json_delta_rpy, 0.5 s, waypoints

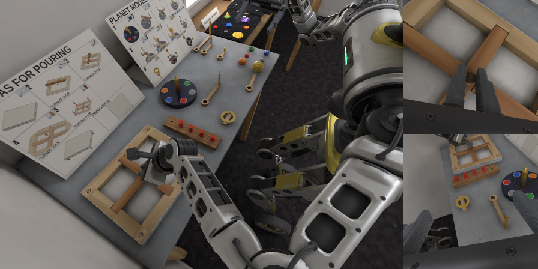R 363 -190 262, 26 85 -46, 95 -30 -1, 110. L 539 347 59, 64 14 -75, 21 -98 0, 14. Base. Camera 279 489 604, 22 -50 -84, -93 -36 -2

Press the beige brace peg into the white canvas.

{"right": {"position": {"x": -0.2, "y": 0.0, "z": 0.1}}, "left": {"position": {"x": 4.5, "y": -0.4, "z": -12.0}, "rotation": {"roll": 0.0, "pitch": -0.1, "yaw": 0.0}, "grip": 0.00}, "base": {"forward": 0.0, "left": -0.1, "turn_left": 0.0}}
